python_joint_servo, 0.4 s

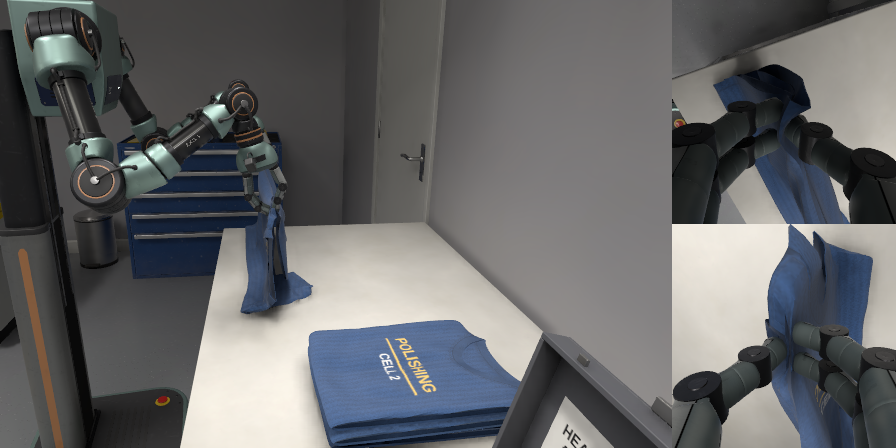R joints 8 27 119 26 -108 -154, 480 -332 259, 28 -3 -96, -93 22 -28, 2, tips 0 -6 147, 12 13 147, -12 13 147. L joints 17 7 111 9 -111 157, 528 263 260, 28 -2 -96, 86 -45 26, 0, tips 0 8 146, 12 -8 147, -12 -9 146. Torso joints 861. Base. Camera 336 -1391 559, 26 92 -31, 96 -26 2
right.servo_j([0.145, 0.464, 2.077, 0.454, -1.889, -2.696])
right.gripper.move(0.002)
right.move_thumb(0.000, -0.006, 0.147)
right.move_index(0.012, 0.013, 0.147)
right.move_middle(-0.012, 0.013, 0.147)
left.servo_j([0.300, 0.129, 1.938, 0.158, -1.945, 2.737])
left.gripper.move(0.000)
left.move_thumb(0.000, 0.008, 0.146)
left.move_index(0.012, -0.008, 0.147)
left.move_middle(-0.012, -0.009, 0.146)
torso.move(0.861)
base.move(0.000, 0.000, 0.000)

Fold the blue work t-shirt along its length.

right.servo_j([0.007, 0.609, 2.254, 0.568, -1.840, -2.570])
right.gripper.move(0.000)
right.move_thumb(0.000, 0.024, 0.127)
right.move_index(0.012, -0.011, 0.136)
right.move_middle(-0.012, -0.011, 0.136)
left.servo_j([0.196, 0.200, 2.117, 0.246, -1.986, 2.747])
left.move_thumb(0.000, -0.022, 0.128)
left.move_index(0.012, 0.015, 0.135)
left.move_middle(-0.012, 0.013, 0.135)
